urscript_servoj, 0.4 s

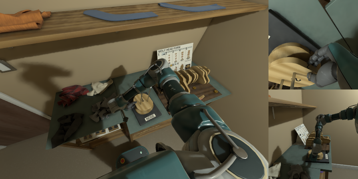R joints 78 18 -126 99 53 -88 -2, 439 -147 71, 26 -92 -31, 11 34 -93, 15, tips 13 31 124, 25 59 126, 7 63 127, -11 43 56, -22 42 51. Torso joints 806. Base. Head -20 53. Camera 123 -28 718, 56 -20 -80, -34 -94 0
servoj([1.3572, 0.3176, -2.1960, 1.7330, 0.9295, -1.5340, -0.0284])
rq_move(216)
set_thumb([0.013, 0.031, 0.124])
set_index([0.025, 0.059, 0.126])
set_middle([0.007, 0.063, 0.127])
set_ring([-0.011, 0.043, 0.056])
set_little([-0.022, 0.042, 0.051])
set_torso([0.806])
set_base([0.000, 0.000, 0.0000])
set_head([-0.3512, 0.9303])

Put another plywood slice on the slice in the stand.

servoj([1.3620, 0.3708, -2.1641, 1.7587, 0.9356, -1.4532, -0.0571])
rq_move(199)
set_thumb([0.013, 0.029, 0.123])
set_index([0.025, 0.063, 0.126])
set_middle([0.007, 0.065, 0.126])
set_ring([-0.011, 0.044, 0.055])
set_little([-0.022, 0.041, 0.051])
set_head([-0.3496, 0.9289])
